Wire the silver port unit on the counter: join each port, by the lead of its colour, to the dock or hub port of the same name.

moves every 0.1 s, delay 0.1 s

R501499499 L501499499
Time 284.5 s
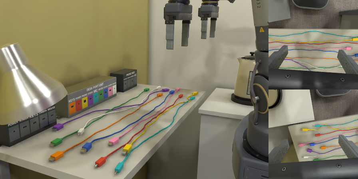C514 R577522540500600500448500415110e647463505 L533525464500600500448500414110e562460391

B505502502
B516507506
B531513512
B544518517
B550521520
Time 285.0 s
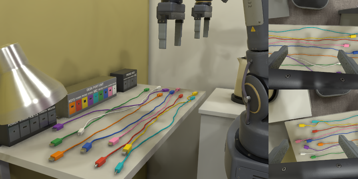C514 R563522540500600500450500413110e633463507 L521524463500600500451500413110e551460391

B549521520
L501500499 B542518517
B529512512
hold
hold
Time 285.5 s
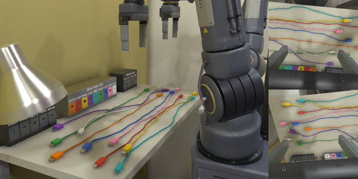C514 R536522540501600500455500411110e610463510 L498525461501600500455501411110e534460390

hold
hold
hold
hold
hold
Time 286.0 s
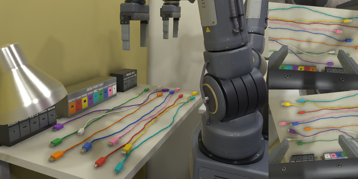C514 R537522540500600500455500411110e610463511 L499525461500600500455500411110e534460391

hold
hold
hold
R495503501501500502500 L494503498501500502500
R489508502503501505500 L485508496503499505500
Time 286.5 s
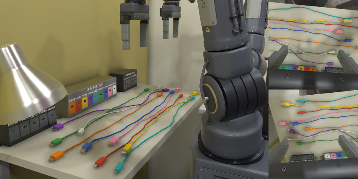C514 R537523540499600500455500411110e610463511 L499525461499600501455500411110e534460391

R479516505505502510500 L471514494505498510500
R470523508507502514500 L460519492506498514500
R464527510509503516500 L452524490507498516500
R463528511509503516500 L450524490508498517500
R463527511509503517500 L450524490508497517500
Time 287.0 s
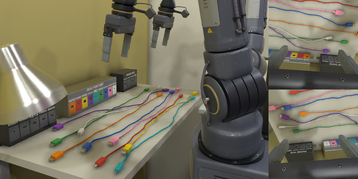C514 R522535545478597513451500413110e608463513 L478536457477597511458500409110e533460387

R466525510509502516500 L455521491508497516500
R474519507507502512500 L466517493506498513500
R484511504505501508500 L478510495504499509500
R493505502 L490504497
R498501500
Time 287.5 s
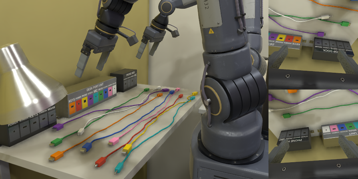C514 R510543548461589523449500414110e604464515 L462543454459589518461500408110e532461387

hold
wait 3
R502499499 L501499499
hold
hold
hold
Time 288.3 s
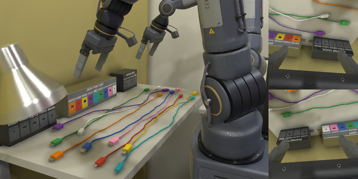C514 R510543548461589523449500414110e604464515 L462543454458589518461500408110e532461387

R502501501500502500460 L500501499500498500460
R504503503500505500460 L498504499501495499460
R506507506500510500460 L495507499502490499460
R508510508500515500460 L493510499502486498500
R510513511500517500460 L492512500503484498500
R511513512500518500464 L491513499503484498460
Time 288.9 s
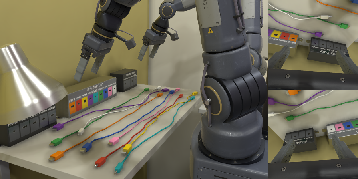C514 R513547551466589529435500424067e603464516 L460547454458590513476503403089e530461393

R512514512500519500500 L491513499503483498460
R512513511500519500500 L491513499503483498460
R512513511500518500500 L491513500504483498470
R512513510500518500500 L491513499504483499500
R512514510500519500500 L491514499504482499500
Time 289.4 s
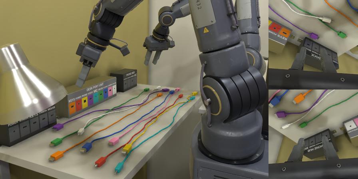C514 R518554558477589538414500448038e598465518 L455554454459591506507510401023e527462403

R512514511500519500500 L491513499504483499500
R512514511499518500500 L491513499504483500500
R512513510499519500500 L490513499504483500500
R512513510500519500500 L491513500504483500500
R512513510500519500500 L490513499505483500500
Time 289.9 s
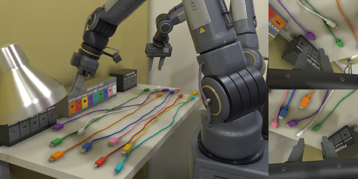C514 R524562564491590543402500480038e592466521 L450561454459591499537516408023e524465413

R512514510500518500500 L491513499505483501500
R512514510500518500500 L490514499504482501500
R512514510500518500500 L491514499504483501500
R512513510499519500500 L491513499504483501500
R512513509499519500500 L491513499504483501500
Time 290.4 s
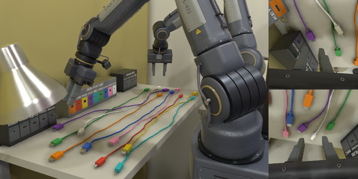C514 R530569569505590543401500513038e586469524 L444568454459591494562523425023e521470423

R512513509500519500500 L491513500504483501500
R511514509500518500500 L490513499504483502500
R512514509500518500500e488510511 L490513499504483502500
R512513509500518500500 L491513499503484502500
R510511508500516500500 L492511499503486502500
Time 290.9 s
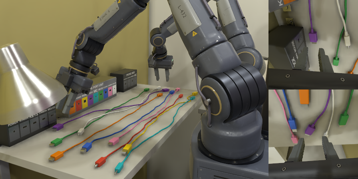C514 R536577575519590538410500545038e579473529 L439576454460591487581529450023e518476433

R507508505500512500500 L495508499502490502500
R505505502500508500500 L496505498501493502500
L499502499501496501500
hold
R501499499
